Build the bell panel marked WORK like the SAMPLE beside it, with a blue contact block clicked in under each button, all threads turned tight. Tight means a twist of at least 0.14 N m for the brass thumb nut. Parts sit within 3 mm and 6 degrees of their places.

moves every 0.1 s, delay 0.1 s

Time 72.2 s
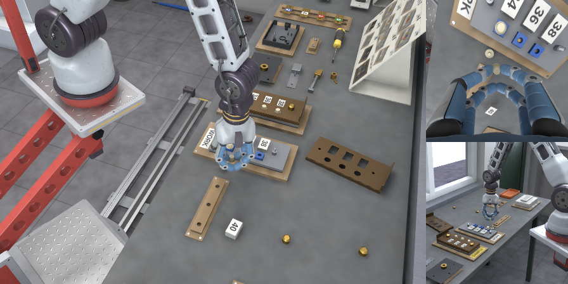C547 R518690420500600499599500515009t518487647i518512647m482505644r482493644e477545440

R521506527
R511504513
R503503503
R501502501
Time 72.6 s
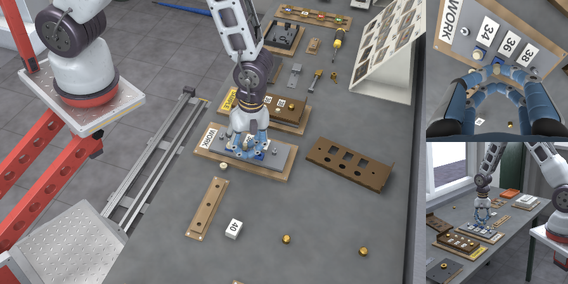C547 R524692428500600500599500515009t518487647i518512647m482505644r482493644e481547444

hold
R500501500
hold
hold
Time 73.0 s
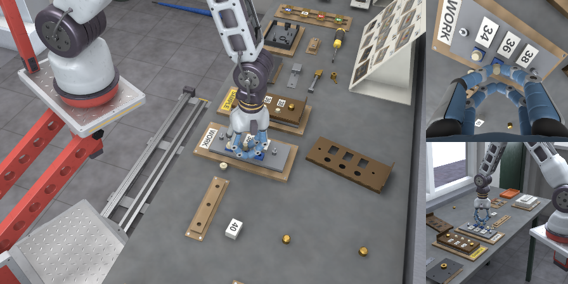C547 R523692428500600500599500515009t518487647i518512647m482505644r482493644e481547444

hold
R500500499501501500500
R500502500505501501500
R500503500509500501500
R500504500507500501500
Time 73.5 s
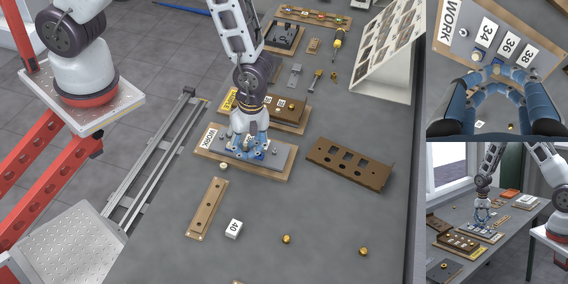C547 R523692428500600502599500514009t518487647i518512647m482505644r482493644e481548443

R500503500
R501503501
R500503500
R500503500
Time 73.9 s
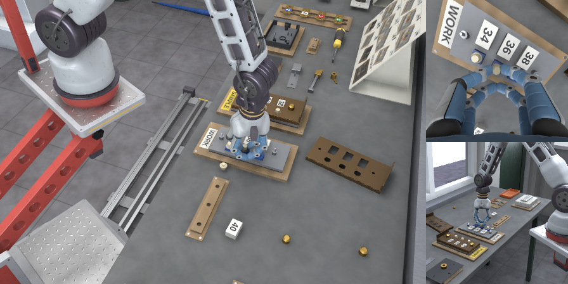C547 R524694429499600509599500514009t518487647i518512647m482505644r482493644e482549441

R500502500
R500501500
hold
hold
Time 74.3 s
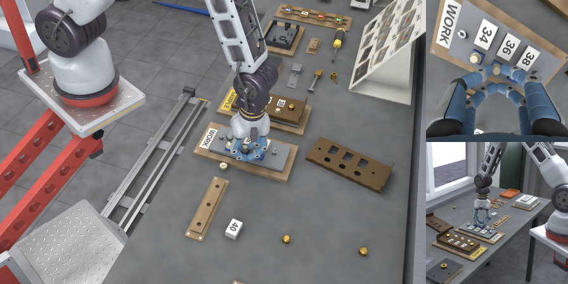C547 R524695429499600509599500514009t518487647i518512647m482505644r482493644e483550441

R500501500t500506498i500490497m500495498r500505498
Rt500499500i500499500m500499500r500501500
Ri500501500m500501500r500499500
hold
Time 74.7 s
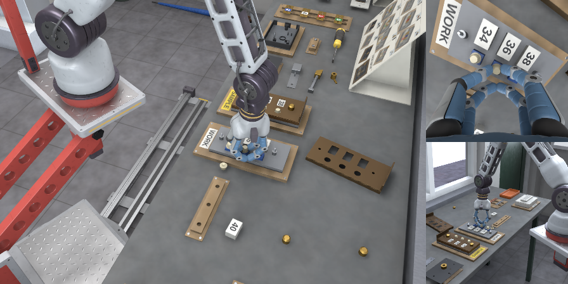C547 R524695428499600509599500514012t518486647i518513648m482506645r482492645e483550441

Rt500500499i500501499m500501499r500499499
Rt500499500r500499500
Rt500495499i500505499m500505500r500495500
Rt500494500i500505500m500510502r500493502
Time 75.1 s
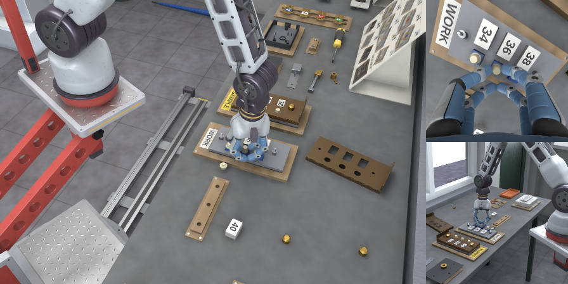C547 R524695428499600509599500514014t518485647i518515647m482507644r482491644e483550441

Rt500496500i500504500m500510502r500492502
Rt500500501m500508502r500494502
R497495499499502500500t500501500r500496501
R494488497498505500500
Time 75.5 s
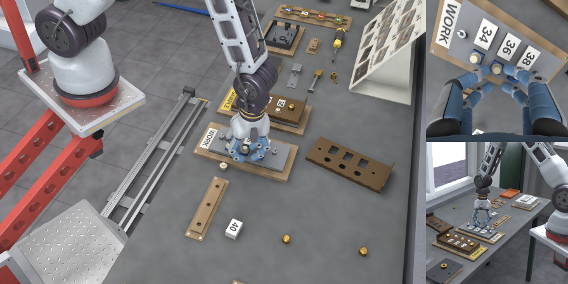C547 R524695428499600509599500514023t518480647i518519647m482516646r482484646e483550441

R490480495496509499500
R486476493495513500500t500499500m500502500r500498500
R481478492493517500500t500496500i500504500m500505500r500495500
R479487491492519501500
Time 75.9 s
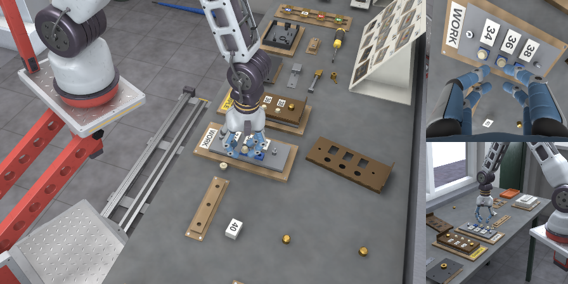C547 R519687426500600503600500499023t518480646i518519647m482519646r482481647e474542444

R479500491492519501500
R480511491493518502500
R483519493494516502500
R486522495495513502500
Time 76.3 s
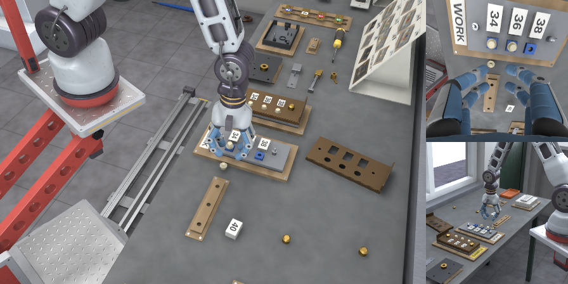C547 R510688422498600492596500473030t518477646i518523647m482523646r482477647e474542443

R492518497497508501500
R496512499498504501500
R498507499
R499504500
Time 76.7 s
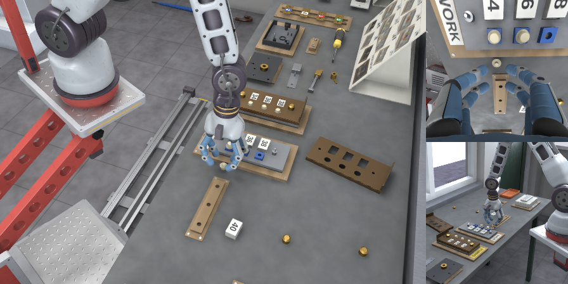C547 R507694420495599488593500464030t518477646i518523647m482523646r482477647e478545442

hold
hold
R500505499
R500510499
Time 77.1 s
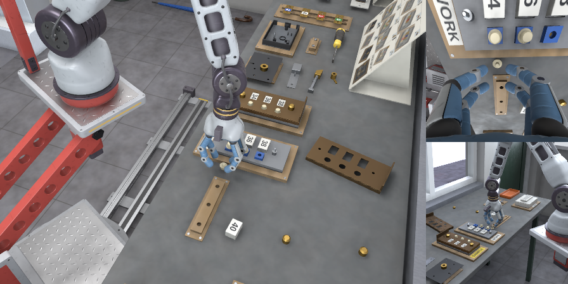C547 R507695420495599488593500464030t518477646i518523647m482523646r482477647e478546442

R500515499
R499515500t500501500i500498500m500499500r500502500
R500513500t500505500i500494500m500495500r500505500
R500509500
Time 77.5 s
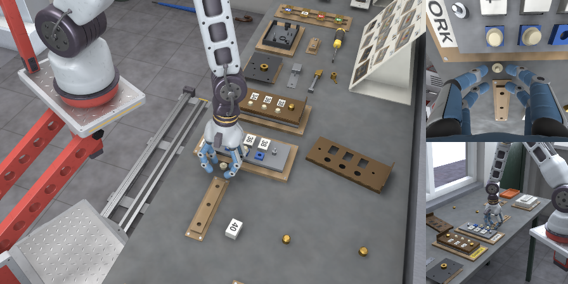C547 R507701420495599488593500464027t518479646i518521647m482522646r482479647e482550440

Rt500505500i500494500m500495500r500505500
Rt500505500i500494500m500495500r500505500
R500500500t500505500i500494500m500495500r500505500
Rt500499500i500499499m500495500r500505500
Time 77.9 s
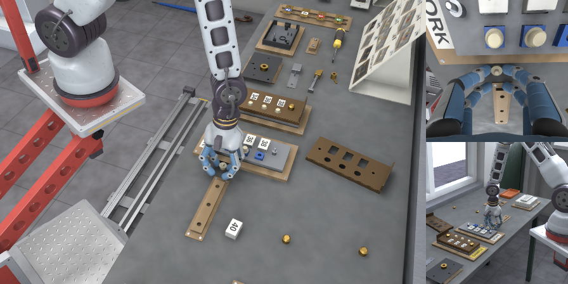C547 R507702420495599488593500464017t518484647i518516648m482516646r482484647e483551439

R500501500t500499500m500495500r500505500
Rm500495500r500505500
Rt500506498i500493498m500497498r500504498
Rt500510497i500488496m500493496r500507496
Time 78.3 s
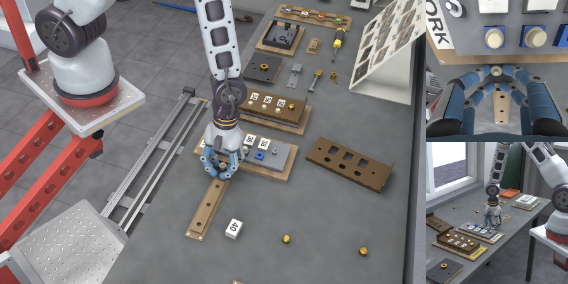C547 R507702420495599488593500464018t518482647i518516646m482511646r482489647e483551439

R501499499500501500500t500512496i500485495m500490495r500510495
R503493496496506502500
R507487492492513504500i500487496
R513481487487522508500t500506498i500492497m500498499r500502499
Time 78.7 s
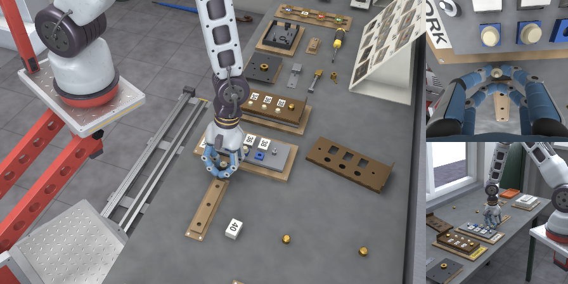C547 R508701418493599485591500459010t518487646i518513646m482506644r482494644e483551440

R517478482484530512500t500503499i500495499m500502501r500499501
R520483479482533515500i500494498m500501500
R521491478483534518500t500505498i500493498m500499500r500501500
R522501477486534520500t500506498i500491497m500497499r500503499
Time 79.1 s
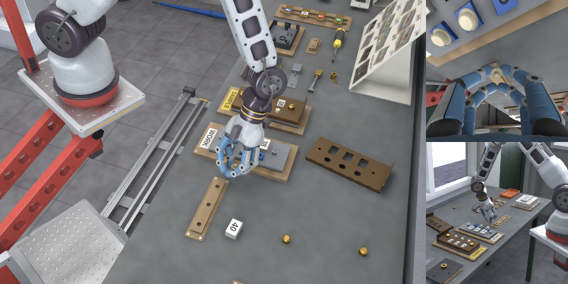C547 R515692410462588471562500421011t518486646i518513647m482508644r482493645e492558443

R523508478489534521500t500507497i500490496m500495498r500505497
R521514479492531521500t500508497i500488495m500495498r500506497
R517516481494526518500t500509497i500487495m500494498r500506497
R510514487497516512500
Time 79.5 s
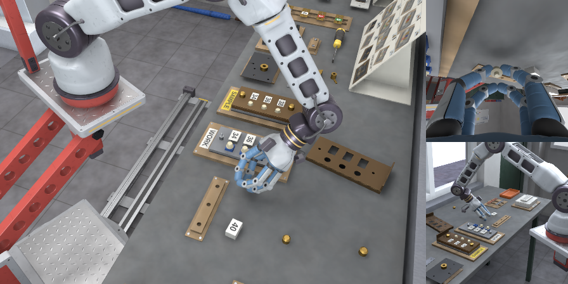C547 R523696402430570484522500402010t519487646i518513646m482507644r482494644e507584434

R505510493499508506500
R501506498m500494497
R500505499t500507497i500489496m500496498r500504498
Rt500504498i500493497m500501500r500501500
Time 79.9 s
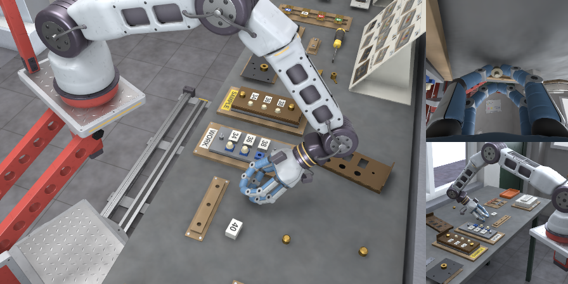C547 R524699400425566489515500401010t519487646i518513647m482506644r482494644e509592432

Rt500503499i500494498r500499501
hold
hold
R500501500i500495499m500501501r500499500
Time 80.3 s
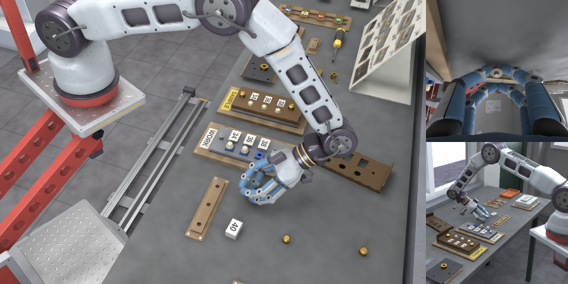C547 R524699400425566489515500401011t519486647i518513647m482508644r482493645e509592432

R500502500t500503499
R500502500
Ri500495498
hold
R501502500
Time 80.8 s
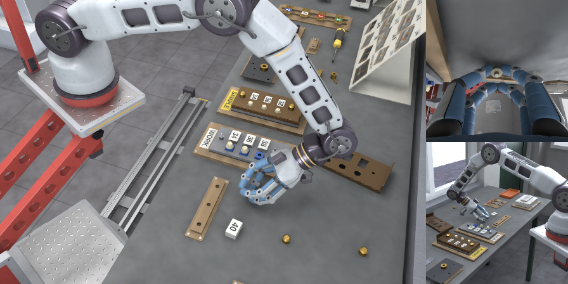C547 R524699400425566489515500401011t519486647i518513647m482509645r482492645e509592432

R503502500t500504498i500494498m500499499r500501499
R504502501
R503502501t500505498i500494498m500498499r500502499
R503502501r500501500
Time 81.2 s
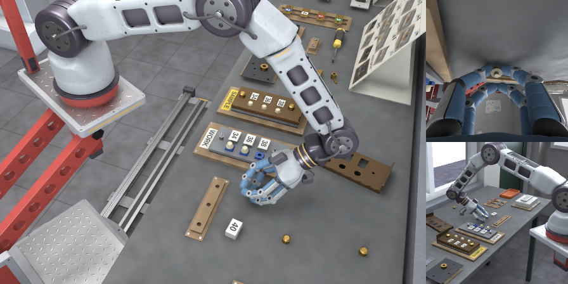C547 R525699400425566489515500401011t519486646i518513647m482508645r482493644e509593432

hold
R501501500
R500501500500500500500
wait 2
R500500500t500502499i500497499
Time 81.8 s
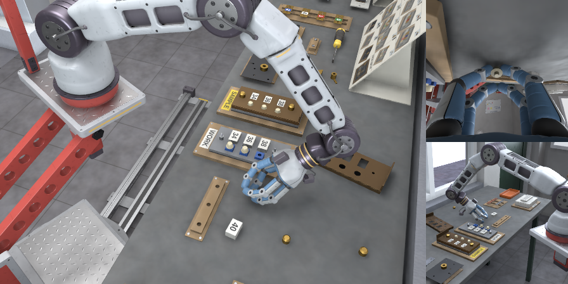C547 R526699400425566489515500401012t519486646i518513647m482508644r482493644e510593432

Rt500499500i500499500m500499500r500501500
Ri500501500m500501500r500499500
hold
Rt500499500i500502500m500502500r500498500
R500500500i500502500m500502500r500498500
R500498500t500495500i500506500m500506500r500494500
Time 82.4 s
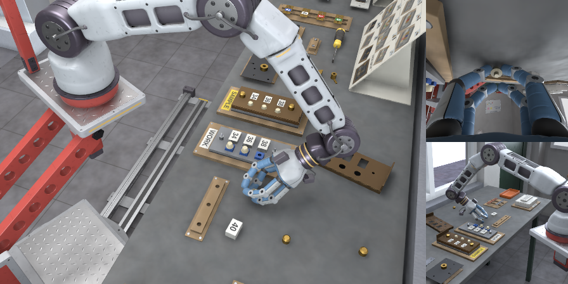C547 R526699400425566489515500401014t519484646i518514647m482509645r482492644e510593432

R500495500500500499500t500492500i500511500m500511501r500488501
R499491500501500493500t500494500i500508500m500511502r500488502
R497488499502500485500i500504500m500509502r500491502
R495484499503500476500
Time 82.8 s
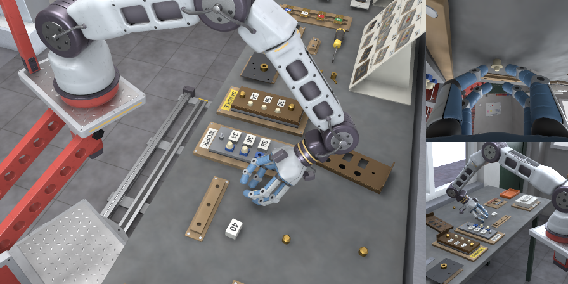C547 R526696400432573490515500401031t519477646i518523647m482520646r482480646e506585432

R494484499504500469500
R492488498505500465500r500499500
R493496498505500465500r500499500
R494501499505500467500
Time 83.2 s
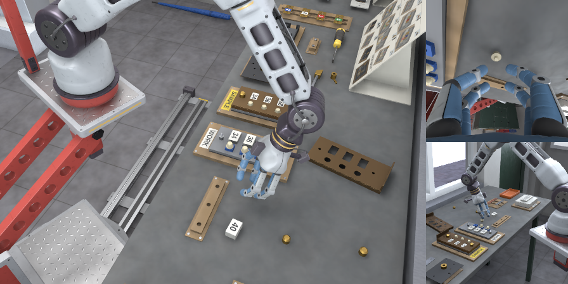C547 R524693400471596496516500401031t519477646i518523647m482522647r482478646e489561430

R495502499504500472500
R497501498502500481500
R499501499500501491500
R500501499500500497500
